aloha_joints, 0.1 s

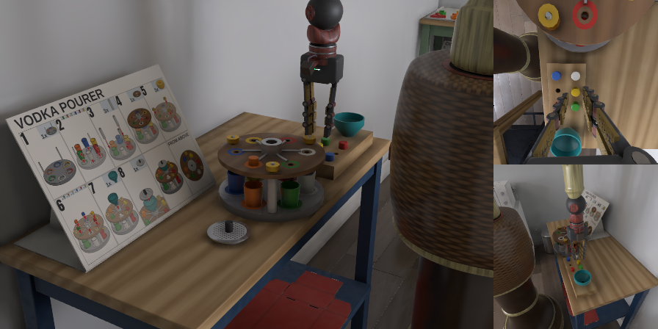R joints 27 47 2 128 12 2 56, 408 -190 916, 0 1 -100, 100 -10 0, 30. Torso joints 410. Camera 37 1176 1448, 35 -84 -41, -93 -38 -1
[0.475, 0.822, 0.043, 2.235, 0.215, 0.043, 0.979, 0.23, 0.410]

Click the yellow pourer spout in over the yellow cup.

[0.475, 0.823, 0.080, 2.208, 0.262, 0.034, 0.934, 0.23, 0.410]
